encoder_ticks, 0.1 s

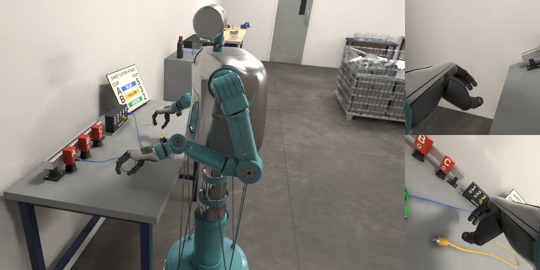R joints -54 36 9 135 -23 -46 73, 251 -398 896, 24 -11 -97, 87 -42 26, 31, tips 15 24 124, 21 70 125, 4 70 125. L joints -21 13 -16 134 -37 -48 57, 400 219 974, 57 -4 -82, -78 -34 -53, 30, tips 15 -24 124, 21 -69 126, 4 -69 125. Torso joints 404. Base. Camera 313 1282 1615, -17 -89 -42, -99 15 6
1435,2462,2152,3581,1782,1523,2874,31,15,24,124,21,70,125,4,70,125,1814,2197,1870,3568,1629,1498,2695,30,15,-24,124,21,-69,126,4,-69,125,404,0,0,2048

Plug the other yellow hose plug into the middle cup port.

1373,2431,2133,3570,1652,1637,2844,31,15,24,124,22,70,125,4,70,125,1814,2197,1870,3569,1629,1498,2694,30,15,-24,125,21,-69,126,4,-69,125,404,0,0,2048
